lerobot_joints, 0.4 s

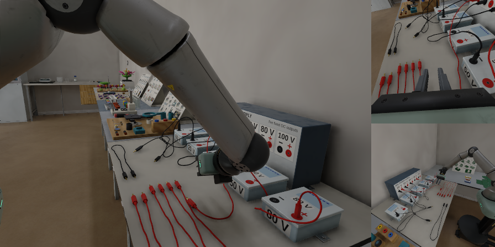R joints 42 52 23 90 43 59 56, 611 -75 93, 24 78 -57, 95 -32 -5, 22. Torso joints 501. Base. Camera 236 -508 375, 55 80 -25, 83 -56 3
{"j1.pos": 41.7, "j2.pos": 51.9, "j3.pos": 23.5, "j4.pos": 90.1, "j5.pos": 43.2, "j6.pos": 58.9, "j7.pos": 56.0, "grip.pos": 20, "t1.pos": 501.0, "forward.pos": 0.0, "left.pos": 0.0, "turn_left.pos": 0.0}

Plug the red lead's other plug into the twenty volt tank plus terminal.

{"j1.pos": 42.6, "j2.pos": 57.0, "j3.pos": 20.7, "j4.pos": 85.0, "j5.pos": 33.6, "j6.pos": 66.7, "j7.pos": 47.7, "grip.pos": 20, "t1.pos": 501.0, "forward.pos": -0.1, "left.pos": 0.0, "turn_left.pos": 0.0}
